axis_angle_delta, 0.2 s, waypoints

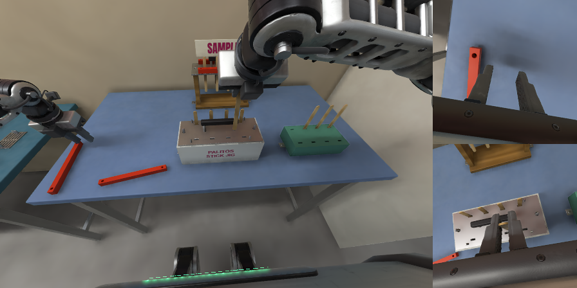R 432 -83 260, 64 -1 -77, -1 -100 1, 11. L 504 457 51, 17 1 -99, 6 -100 0, 36. Base. Head -4 50. Camera 117 -5 444, 64 -4 -76, -7 -100 0

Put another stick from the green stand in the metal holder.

right position: -0.1 5.4 0.0; rotation: 0.73 0.22 0.64 0.3; gripper: 0.0
left position: 0.0 0.0 0.0; rotation: -0.93 -0.38 0.02 0.1
base: 0.0 0.0 0.0
